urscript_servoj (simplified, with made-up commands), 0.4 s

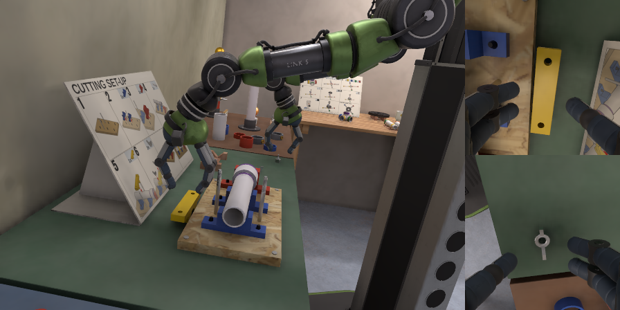R joints 18 -19 93 -2 -111 5, 239 -288 834, 2 -10 -99, 93 -37 5, 49, tips 0 -34 146, 12 33 147, -12 33 147. L joints -14 20 55 7 -39 168, 597 83 860, -7 4 -100, 92 -38 -8, 45, tips 0 32 146, 12 -31 147, -12 -31 147. Torso joints 816. Base. Camera 675 716 1135, -25 -92 -31, -97 22 11
right: servoj([0.3126, -0.3369, 1.6245, -0.0306, -1.9331, 0.0954])
right: rq_move(156)
right: set_thumb([0.000, -0.034, 0.146])
right: set_index([0.012, 0.033, 0.147])
right: set_middle([-0.012, 0.033, 0.147])
left: servoj([-0.2500, 0.3422, 0.9554, 0.1184, -0.6850, 2.9312])
left: rq_move(163)
left: set_thumb([0.000, 0.032, 0.146])
left: set_index([0.012, -0.031, 0.147])
left: set_middle([-0.012, -0.031, 0.147])
set_torso([0.816])
set_base([0.000, 0.000, 0.0000])

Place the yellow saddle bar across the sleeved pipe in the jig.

right: servoj([0.3125, -0.3362, 1.6237, -0.0302, -1.9331, 0.0952])
right: set_thumb([0.000, -0.033, 0.146])
right: set_index([0.012, 0.032, 0.147])
left: servoj([-0.2501, 0.3974, 0.7817, 0.1392, -0.5676, 2.9056])
left: rq_move(194)
left: set_thumb([0.000, 0.021, 0.143])
left: set_index([0.012, -0.023, 0.145])
left: set_middle([-0.012, -0.022, 0.145])
set_base([0.000, 0.000, -0.0003])
